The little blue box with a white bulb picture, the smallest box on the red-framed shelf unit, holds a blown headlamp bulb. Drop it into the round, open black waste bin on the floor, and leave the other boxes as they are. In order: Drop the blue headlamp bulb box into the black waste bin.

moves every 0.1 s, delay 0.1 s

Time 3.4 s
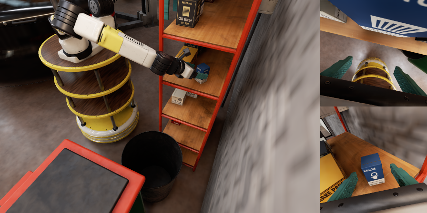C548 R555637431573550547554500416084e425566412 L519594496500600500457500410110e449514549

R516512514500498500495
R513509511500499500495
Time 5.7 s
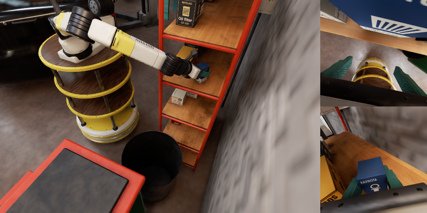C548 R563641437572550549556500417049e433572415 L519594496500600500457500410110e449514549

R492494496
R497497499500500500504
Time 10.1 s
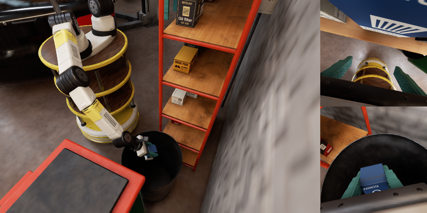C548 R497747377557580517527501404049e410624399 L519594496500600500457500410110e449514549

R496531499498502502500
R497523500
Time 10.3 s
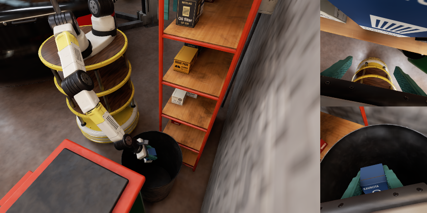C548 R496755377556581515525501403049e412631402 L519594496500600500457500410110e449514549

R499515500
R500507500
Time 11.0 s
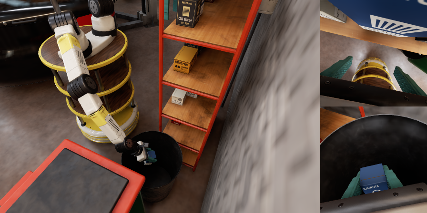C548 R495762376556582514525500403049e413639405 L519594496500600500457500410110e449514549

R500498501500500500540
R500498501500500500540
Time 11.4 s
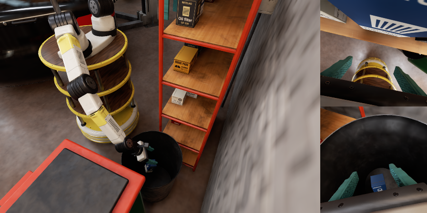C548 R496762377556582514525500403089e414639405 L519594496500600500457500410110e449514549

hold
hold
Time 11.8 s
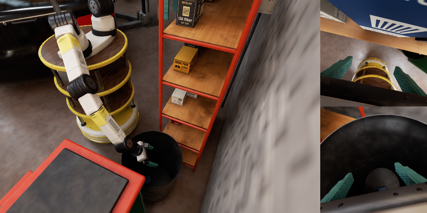C548 R495762376556582514525500403110e414640405 L519594496500600500457500410110e449514549

R500497502
R498489503
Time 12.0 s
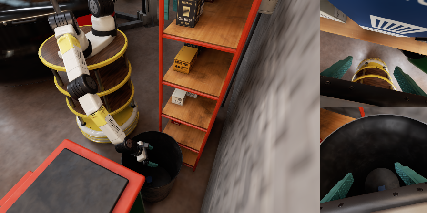C548 R495762376556582514525500403110e414640405 L519594496500600500457500410110e449514549

R495479505
R493469507
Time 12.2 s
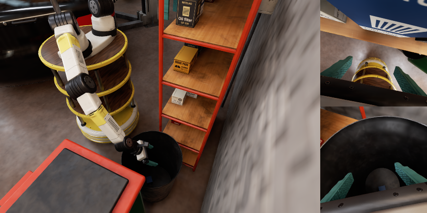C548 R495759377556582514525500403110e413637404 L519594496500600500457500410110e449514549

R492462509
R490458509
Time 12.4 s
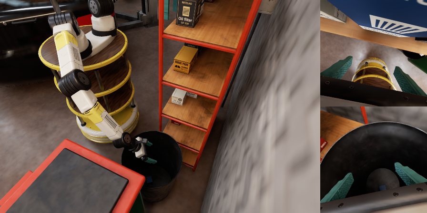C548 R493752379556582514524500403110e410629400 L519594496500600500457500410110e449514549

R491458510
R492463509
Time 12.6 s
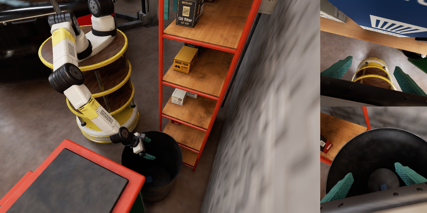C548 R491742381556582514524500403110e406619397 L519594496500600500457500410110e449514549

R493470508
R495477505
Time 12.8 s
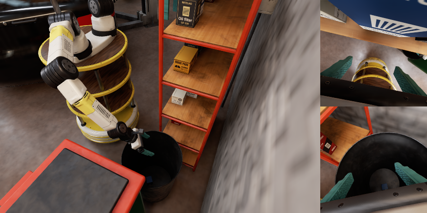C548 R490735382556582514524500403110e404610395 L519594496500600500457500410110e449514549

R497483504
R498490503
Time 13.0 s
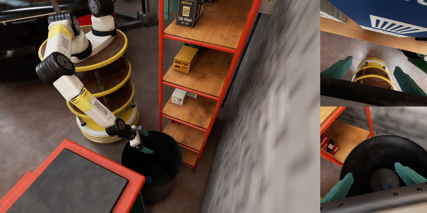C548 R489730383556582514524500403110e402605394 L519594496500600500457500410110e449514549

R499496502
hold
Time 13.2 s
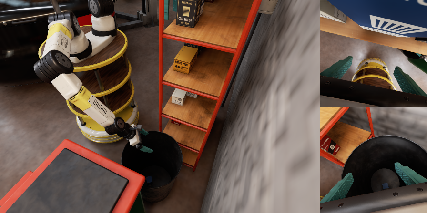C548 R488729383556582514525500403110e401603394 L519594496500600500457500410110e449514549

hold
hold
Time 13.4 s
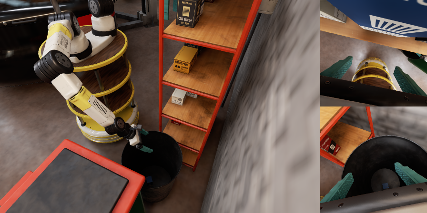C548 R488729383556582514525500403110e401603394 L519594496500600500457500410110e449514549

hold
hold
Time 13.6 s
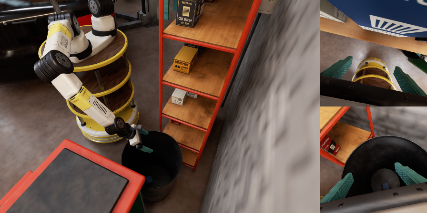C548 R488729384556582514525500403110e401603394 L519594496500600500457500410110e449514549

hold
hold
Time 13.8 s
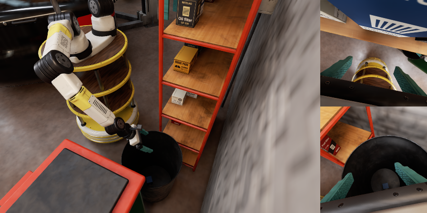C548 R488729384556582514525500403110e401603394 L519594496500600500457500410110e449514549

hold
hold
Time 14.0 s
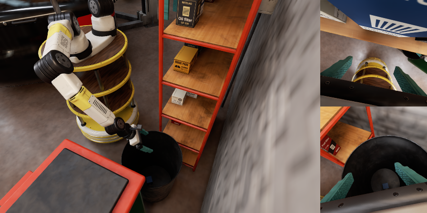C548 R488729384556582514525500403110e401603394 L519594496500600500457500410110e449514549

done
